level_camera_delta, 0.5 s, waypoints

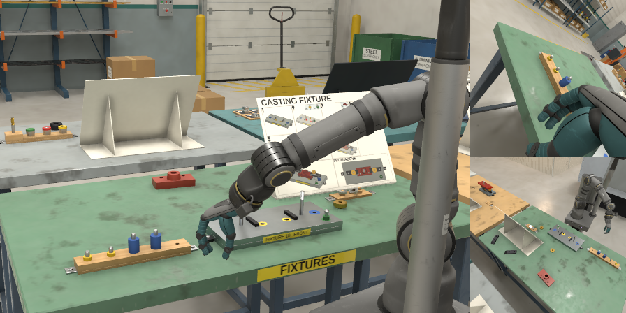R -25 484 1033, -1 100 0, -85 0 53, 28, tips 13 19 105, 20 59 106, 6 60 105. Base. Camera 578, 1 28 96, 100 -2 0

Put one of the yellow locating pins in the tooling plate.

R500519501500500500499t500500500m500501500
